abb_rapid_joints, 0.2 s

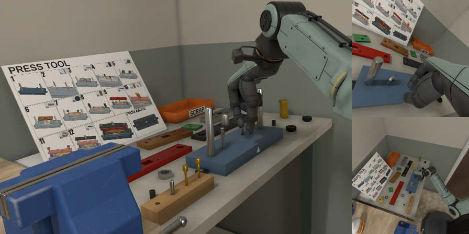R joints 41 2 114 4 -79 -7, 473 -301 86, 0 -2 -100, 83 -55 1, 6, tips 19 38 149, 21 74 150, 8 52 90, -14 49 80. Torso joints 730. Base. Camera 130 406 306, 60 -76 -24, -80 -60 -8
MoveAbsJ [41.1,1.7,114.4,4.0,-78.8,-7.4], vmax, fine, tool0;
g_MoveTo 5.9;
Set_thumb [19.3,38.3,148.8];
Set_index [21.1,74.2,150.0];
Set_middle [8.3,52.4,89.6];
Set_ring [-13.6,48.5,79.7];
Set_torso [730.0];
Set_base [0.0,0.0,0.0];

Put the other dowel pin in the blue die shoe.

MoveAbsJ [40.7,2.0,113.7,3.7,-78.5,-7.1], vmax, fine, tool0;
g_MoveTo 5.7;
Set_thumb [19.4,38.8,148.8];
Set_index [20.7,73.3,149.9];
Set_middle [8.3,52.4,89.8];
Set_ring [-13.6,48.5,79.2];
Set_base [-30.5,0.0,0.0];
